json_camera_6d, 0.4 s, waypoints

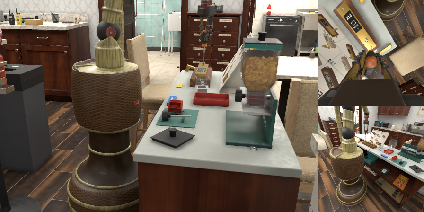R 273 -415 1925, 0 94 33, -71 -24 67, 31. Base. Camera 1241, 0 -94 -33
{"arm": {"position": [0.273, -0.415, 1.925], "rotation": [-0.707, 0.233, -0.668, -0.707, -0.235, 0.667], "gripper": 0.031}, "base": [0.000, 0.000, 0.000]}

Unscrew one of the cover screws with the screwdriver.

{"arm": {"position": [0.276, -0.411, 1.926], "rotation": [-0.121, 0.327, -0.937, -0.993, -0.041, 0.114], "gripper": 0.000}, "base": [0.000, 0.000, 0.000]}
